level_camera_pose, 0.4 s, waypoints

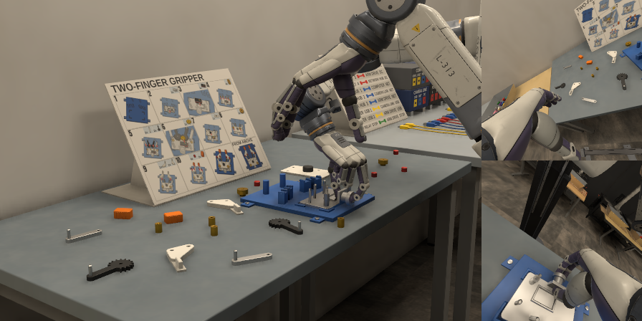R 222 398 1307, -1 100 4, 78 3 -62, 22, tips 15 27 124, 24 65 125, 6 65 125, -10 42 56, -22 42 51. L 117 188 933, 0 100 0, 94 0 -33, 96, tips 15 12 123, 21 -106 124, 4 -106 125, -13 -107 122, -28 -104 102. Base. Camera 1233, 0 24 97, 100 2 0
R556600577499600504578503438022t500500500i500500500m500500500r500500500l500500500 L529547483500600500594500467096t500500500i500500500m500500500r500500500l500500500 B500500500

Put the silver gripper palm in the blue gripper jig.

R556601577499600504578503438008t503521493i498490497m499490496r500499501 B500499500
